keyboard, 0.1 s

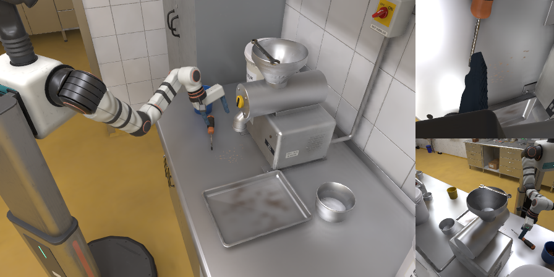R -10 817 1048, 31 95 -8, 83 -23 50, 85. Camera 1787, -1 66 75, 100 1 0

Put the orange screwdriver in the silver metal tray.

> a4 f1 w2 i2 e3 j2
